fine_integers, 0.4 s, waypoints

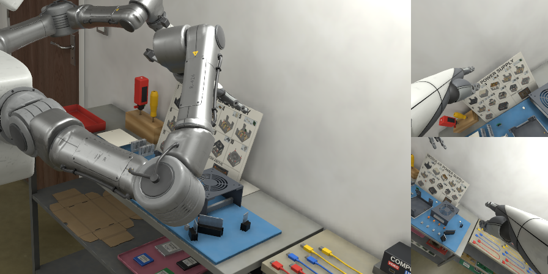R 406 -390 415, 0 0 -100, 100 0 0, 59, tips 26 89 116, 37 158 101, 6 170 105, -25 160 101. L 674 31 403, 0 0 -100, -100 0 0, 57, tips 26 -88 116, 37 -155 105, 6 -169 105, -25 -160 101. Base. Camera -435 -1270 922, 64 65 -41, 74 -67 9
40568,-39050,41545,-22180,-22194,-43,5901,2645,8857,11568,3671,15785,10050,602,16973,10542,-2480,15977,10100,67423,3054,40261,-22219,22205,45,5741,2636,-8835,11625,3677,-15480,10451,571,-16912,10523,-2496,-15998,10062,0,0,0

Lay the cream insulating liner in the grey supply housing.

45472,-26417,37491,-22896,-18381,-833,5915,2636,8799,11638,3683,15827,10074,622,16952,10553,-2507,15940,10126,67708,10757,34944,-27576,20307,-1278,5799,2630,-8840,11587,3726,-15751,10041,561,-16926,10504,-2504,-16021,10086,1,0,1
